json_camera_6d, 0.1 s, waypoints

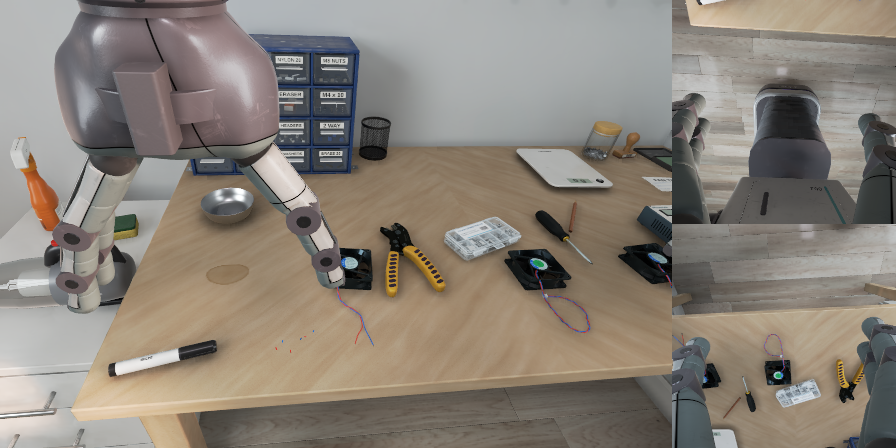R 376 21 320, -4 81 59, -99 3 -11, 126, tips 0 -75 146, 12 74 147, -12 74 147. L -78 31 234, -4 81 59, 99 -3 11, 126, tips 0 75 145, 12 -74 147, -12 -74 147. Camera 465, 4 -81 -59
{"right": {"position": [0.376, 0.021, 0.320], "rotation": [0.104, 0.591, -0.800, -0.994, 0.026, -0.109], "gripper": 0.126, "thumb": [0.000, -0.075, 0.146], "index": [0.012, 0.074, 0.147], "middle": [-0.012, 0.074, 0.147]}, "left": {"position": [-0.078, 0.031, 0.234], "rotation": [-0.105, -0.591, 0.800, 0.994, -0.027, 0.110], "gripper": 0.126, "thumb": [0.000, 0.075, 0.145], "index": [0.012, -0.074, 0.147], "middle": [-0.012, -0.074, 0.147]}}

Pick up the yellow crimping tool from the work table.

{"right": {"position": [0.376, 0.021, 0.320], "rotation": [0.104, 0.591, -0.800, -0.994, 0.026, -0.109], "gripper": 0.126, "thumb": [0.000, -0.075, 0.146], "index": [0.012, 0.074, 0.147], "middle": [-0.012, 0.074, 0.147]}, "left": {"position": [-0.078, 0.031, 0.234], "rotation": [-0.105, -0.591, 0.800, 0.994, -0.027, 0.110], "gripper": 0.126, "thumb": [0.000, 0.075, 0.145], "index": [0.012, -0.074, 0.147], "middle": [-0.012, -0.074, 0.147]}}
